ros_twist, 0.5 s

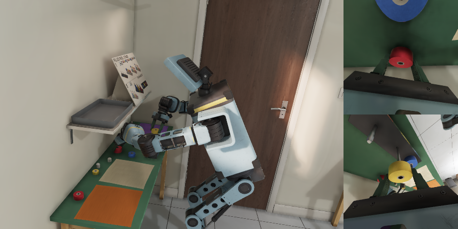R 418 -145 144, 22 41 -88, -88 47 0, 57. L 651 -48 23, 46 -27 -85, 50 87 -1, 57. Base. Camera 162 1384 804, 10 -94 -33, -99 -13 9

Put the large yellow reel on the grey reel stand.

right_twist: {linear: {x: -0.007, y: 0.000, z: -0.022}, angular: {x: 0.00, y: 0.00, z: 0.00}}
right_gripper: {position: 0.052}
left_twist: {linear: {x: 0.000, y: 0.000, z: 0.000}, angular: {x: 0.00, y: 0.00, z: 0.00}}
left_gripper: {position: 0.052}
cmd_vel: {linear: {x: 0.000, y: 0.000}, angular: {z: 0.000}}
